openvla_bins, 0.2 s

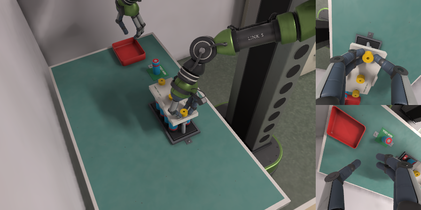R -105 -288 1105, 6 64 76, 87 34 -35, 35, tips 0 -26 145, 12 26 146, -12 26 146. L 86 22 920, 6 64 77, -81 48 -34, 19, tips 0 19 146, 12 -16 147, -12 -17 146. Base. Camera 1557, -6 -64 -76

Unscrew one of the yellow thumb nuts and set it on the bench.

128 128 128 128 128 128 72 128 128 128 128 128 128 128 128 128 129 128 128 123 80 70 4 128 123 126 128 131 127 128 132 127 128 128 128
